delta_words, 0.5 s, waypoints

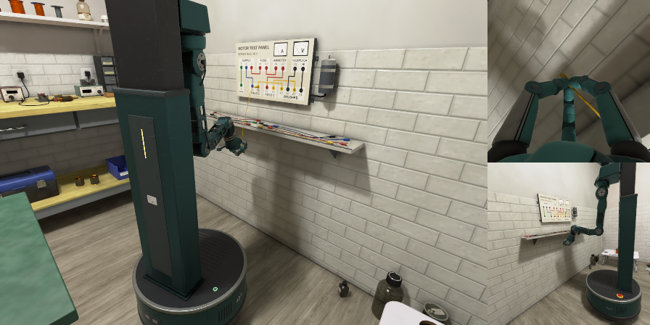R -6 475 1407, 45 55 71, 20 -83 52, 3, tips 0 -9 151, 9 5 152, -10 6 153. Base. Camera 1133, 0 37 93, 100 -1 0

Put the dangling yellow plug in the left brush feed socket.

R up 26 near 23 tipaway 2 ccw 8 tipright 4 close 3t500504499i492496496m508495496 B500500500
